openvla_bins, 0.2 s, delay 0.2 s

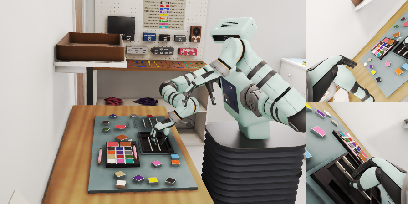R 21 174 1393, -20 93 30, -96 -13 -23, 5, tips 13 29 105, 18 47 105, 3 46 106. L 154 2 1072, -5 95 31, 99 0 15, 81, tips 13 10 103, 18 -89 104, 3 -90 105. Base. Camera 626, 5 -95 -31

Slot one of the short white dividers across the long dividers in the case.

127 116 125 131 134 109 73 128 128 128 128 128 128 128 128 128 128 128 128 128 128 128 255 128 128 128 128 128 128 128 128 128 128 128 128
